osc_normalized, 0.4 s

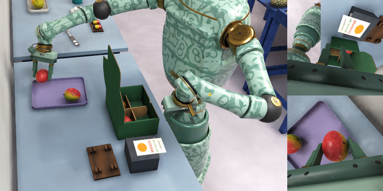R 658 -352 883, 28 25 -93, 66 -75 0, 63. L 417 290 1026, -11 -32 -94, 94 -34 0, 26. Base. Camera 1072 905 1822, -50 -60 -62, -81 58 9

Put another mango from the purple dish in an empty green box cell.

[-0.234, 0.107, 0.560, -0.028, 0.027, -0.137, -0.09, 0.000, 0.000, 0.000, 0.000, 0.000, 0.000, 0.52, 0.000, 0.000, 0.000]
